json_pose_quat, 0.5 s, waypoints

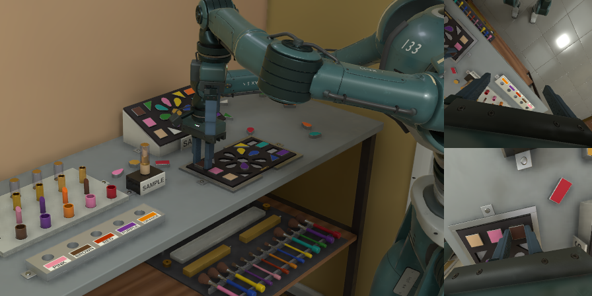R 523 -316 864, 1 1 -100, 79 -61 0, 29. L 481 17 1125, 0 0 -100, 0 100 0, 110. Base. Camera 400 1348 1672, 4 -91 -42, -100 -6 3
{"right": {"position": [0.523, -0.316, 0.864], "rotation": [0.002, -0.898, -0.440, -0.005], "gripper": 0.029}, "left": {"position": [0.481, 0.017, 1.125], "rotation": [0.000, -0.001, 1.000, 0.000], "gripper": 0.110}, "base": [0.000, 0.000, 0.000]}

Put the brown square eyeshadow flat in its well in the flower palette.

{"right": {"position": [0.523, -0.316, 0.863], "gripper": 0.044}}
